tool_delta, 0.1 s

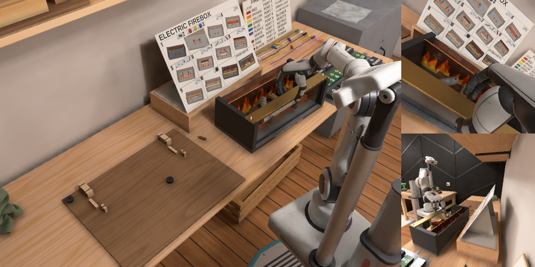R 385 1016 1344, -1 100 -2, -65 1 76, 57, tips 21 27 176, 34 105 178, 9 106 178, -14 58 90, -31 57 80. Base. Camera 1199, 0 68 73, 100 0 0

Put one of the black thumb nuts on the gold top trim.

R501500478500500500499t500500500i500500500m500500500r500500502l500500502 B500500500
